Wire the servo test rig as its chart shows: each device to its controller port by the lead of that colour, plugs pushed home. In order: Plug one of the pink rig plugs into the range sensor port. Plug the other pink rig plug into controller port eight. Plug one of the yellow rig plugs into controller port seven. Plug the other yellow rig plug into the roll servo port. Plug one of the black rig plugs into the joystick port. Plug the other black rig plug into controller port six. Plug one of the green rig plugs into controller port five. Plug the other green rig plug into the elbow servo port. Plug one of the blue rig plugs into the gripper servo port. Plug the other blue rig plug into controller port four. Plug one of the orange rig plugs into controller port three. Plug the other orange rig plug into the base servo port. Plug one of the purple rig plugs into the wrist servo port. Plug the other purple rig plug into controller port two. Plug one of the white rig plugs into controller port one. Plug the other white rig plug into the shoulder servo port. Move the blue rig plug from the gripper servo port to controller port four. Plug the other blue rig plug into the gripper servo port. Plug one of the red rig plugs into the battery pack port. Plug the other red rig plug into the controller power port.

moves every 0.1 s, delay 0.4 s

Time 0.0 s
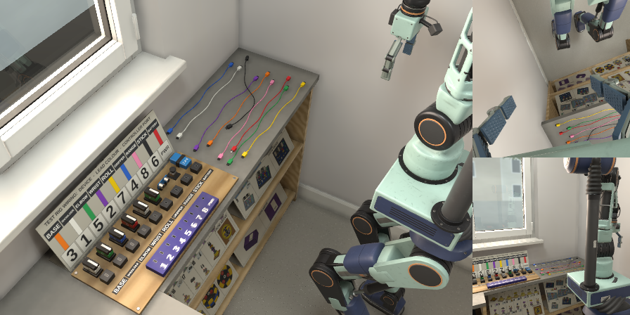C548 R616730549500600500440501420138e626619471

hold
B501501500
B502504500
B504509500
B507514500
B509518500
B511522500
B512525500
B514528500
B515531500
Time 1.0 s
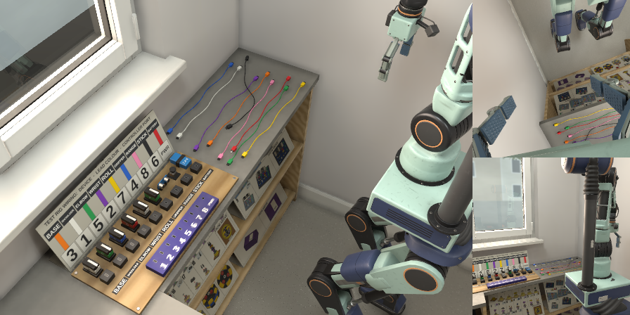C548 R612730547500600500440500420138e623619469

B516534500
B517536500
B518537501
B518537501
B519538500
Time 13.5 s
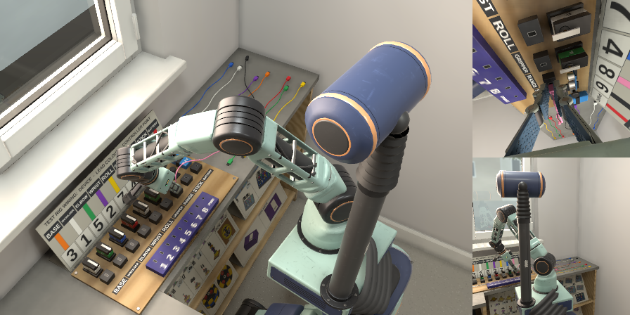C548 R452781476523586546413497549011e499665418

R500507501
R500509501
hold
hold
hold
R500503501
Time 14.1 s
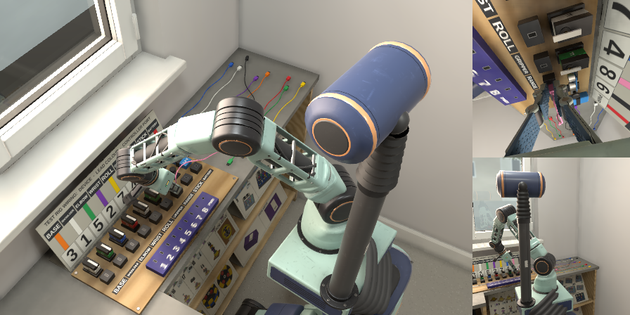C548 R452783476523586545413497549011e499665418

R501501500499500500510
R501501500499500500509
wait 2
R499499500
R500494500
R500488500
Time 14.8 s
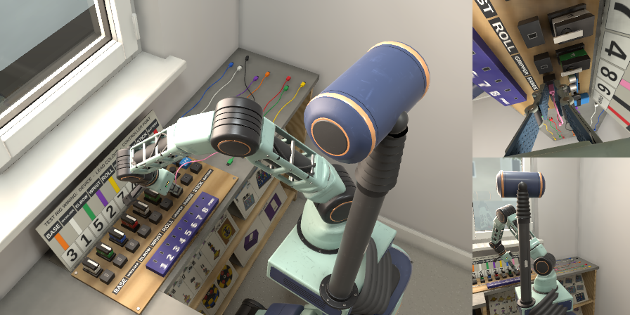C548 R452783476523586545413498549017e499666418

R501478501500499500500
R502469502500497498509
R506463507499491494500
R509461512498484489500
R514467519496478483500
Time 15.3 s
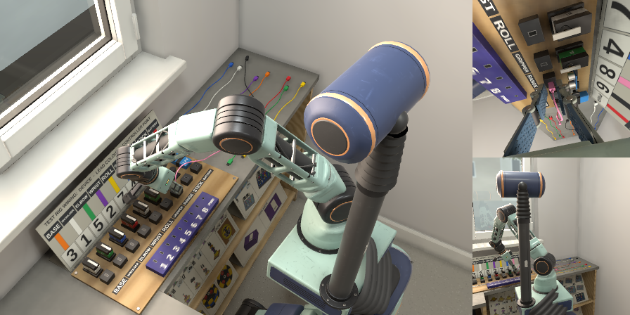C548 R452780476523586545413498549020e500664418

R517476525495473479500
R519486529493470476500
R520493529492470474500
R521498531492470474500
R521500531492470474500
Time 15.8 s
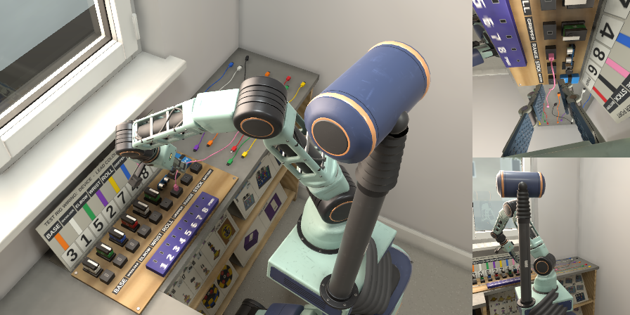C548 R456762481525584547405513528029e510657423

R521499531491470474500
R520500530492471474500
R521500531492470474500
R520500530491470474500
R521502531491471474500
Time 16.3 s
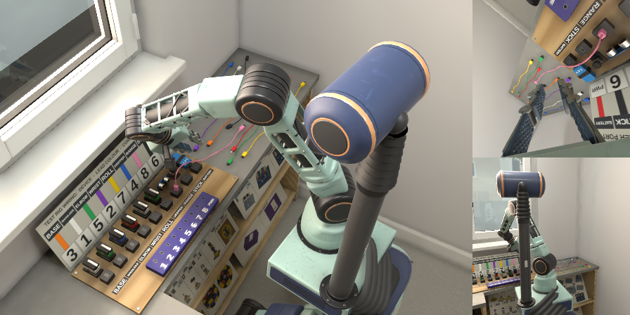C548 R467758497536577553422556471029e511656430

R521506530490473473500
R520511530489474472500
R519515530489475471500
R521518530489476470500
R520520530489477470500
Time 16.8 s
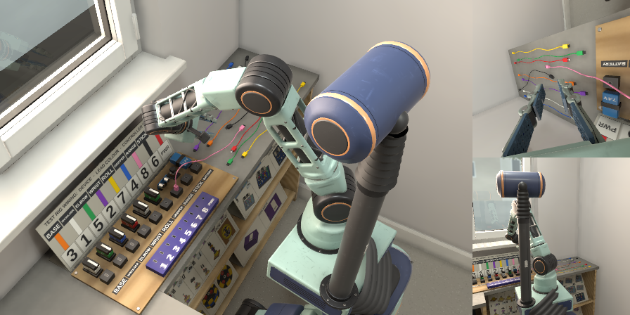C548 R479758514540568562484571432029e511656436

R520521530489477471500
R519522528489479472500
R517525525490482475500
R513529520492486481500
R511530515495490487500
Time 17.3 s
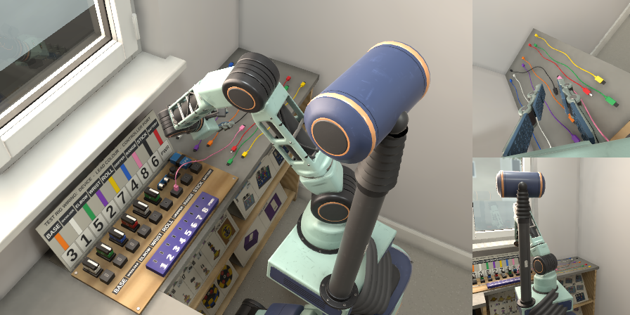C548 R490767531545558568552544427029e504661444

R507528510497494493500
R504521506499497496500
R502513504499498498500
R500506501
hold
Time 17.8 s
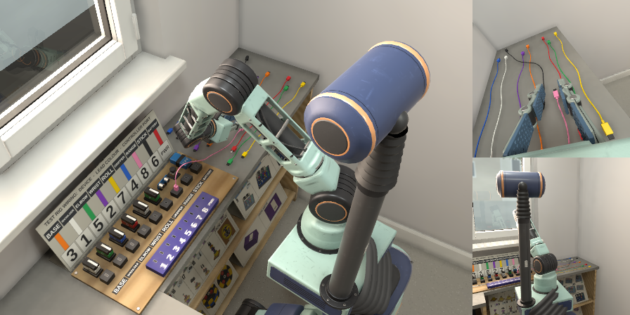C548 R499781543547551572582504443029e494671453

hold
hold
R500500500500500500490
R501501501
R502503502
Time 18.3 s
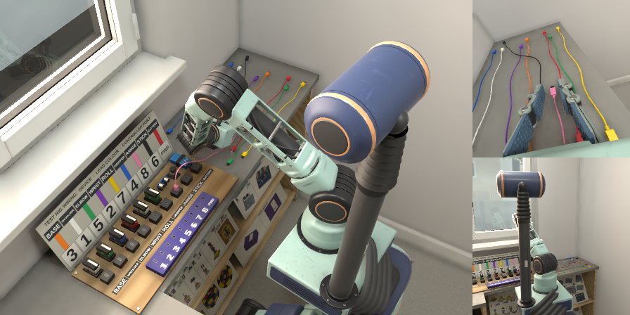C548 R500787545547550573584500446029e490676455

R501504502
R500505501
R500506500
R500506499
R500506500
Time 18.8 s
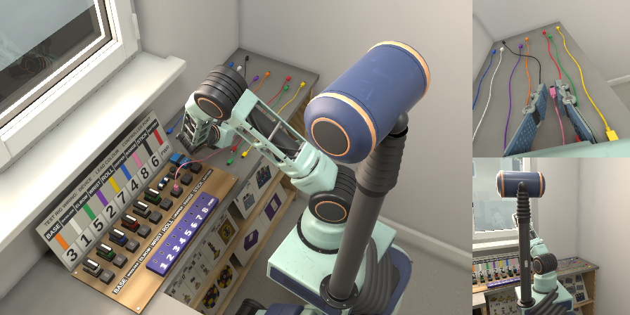C548 R500788546546550573584500446019e490677455

R501506501
R500500500
hold
hold
hold
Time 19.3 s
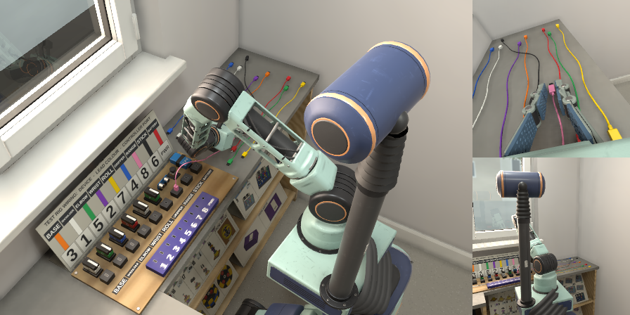C548 R500791546547550573584500446019e488679456

hold
hold
R500501500500500500481
hold
hold
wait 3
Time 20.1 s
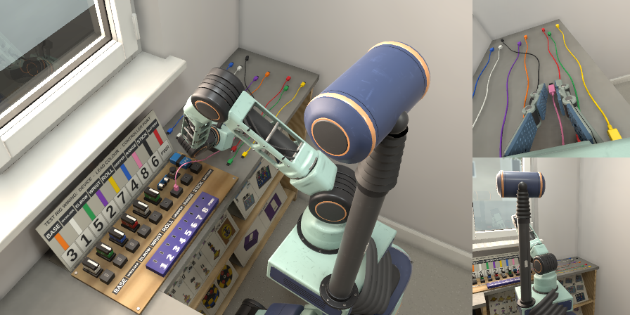C548 R500791546547550573584500446017e488679456

hold
hold
R499496499501502503500
R499491498502504506500
R499483495504507510500
R497478492506510514500
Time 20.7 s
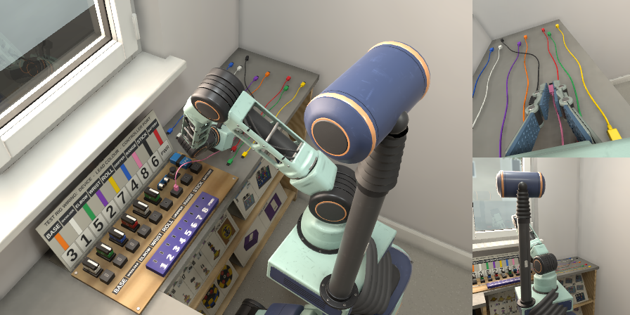C548 R500791546547550573584500446011e488679456

R495475488508514519500
R494476484509518521500
R493479480510520522500
R492484477510520523500
R492485477509521523500
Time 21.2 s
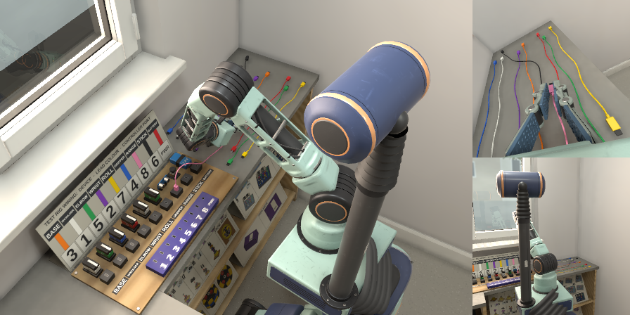C548 R499783543546553571575519437011e493673453

R491485476509521523500
R491485476509521523500
R492486477509521523500
R491486477509521523500
R491486477509521523500
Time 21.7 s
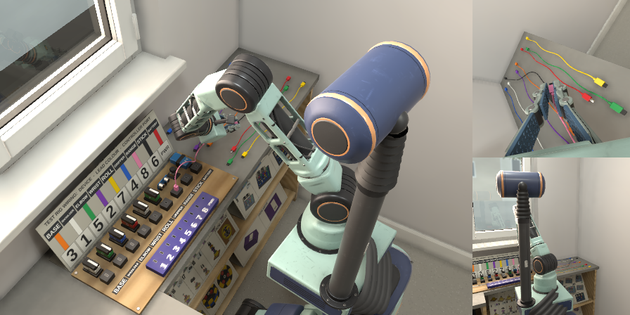C548 R495773531546561564531557424011e502663446

R491485476510521523500
R491486476509521522500
R489489474509522522500
R489493471508523521500
R488496466507525520500
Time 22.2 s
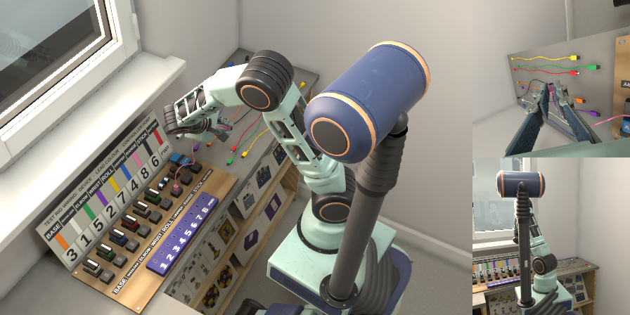C548 R490764518541570559473571435011e512655439

R487498464506526519500
R486499463506526519500
R486500463506526518500
R485500462506526519500
R485500462506526519500
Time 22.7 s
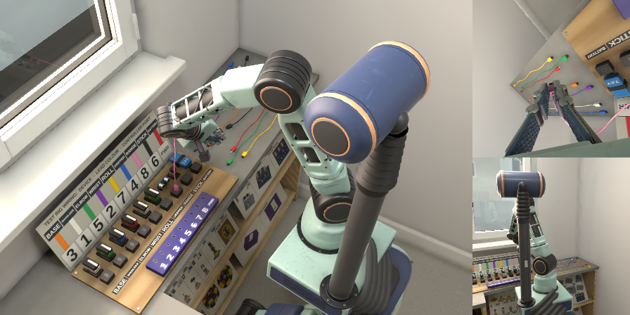C548 R484760502536576554425558469011e520651433

R486500463506526519500
R486502464505525518500
R487507467504522516500
R489513471504518513500
R492522477503512509500
